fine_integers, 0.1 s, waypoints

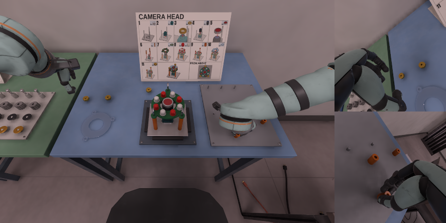R 371 -269 25, 0 0 -100, 26 -97 0, 7, tips 13 28 104, 19 44 104, 5 50 106. L 447 284 203, 0 -1 -100, -94 -34 0, 25, tips 13 -13 91, 13 -66 91, 5 -36 63. Base. Head 0 48. Camera 132 1 508, 58 0 -82, 0 -100 0
37053,-26904,2495,-31132,-4148,4,672,1320,2759,10449,1934,4385,10437,472,4997,10612,44694,28436,20271,25725,-17957,47,2509,1286,-1326,9098,1320,-6562,9121,526,-3627,6257,0,0,0,-13,8385

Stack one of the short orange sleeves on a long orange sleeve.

37392,-26427,7214,-31212,-4160,-1,0,1306,3403,10260,1966,4321,10456,468,4517,10375,44693,28520,20265,25722,-17971,77,2519,1290,-1284,9094,1300,-6580,9111,527,-3628,6268,4,1,1,-88,8217
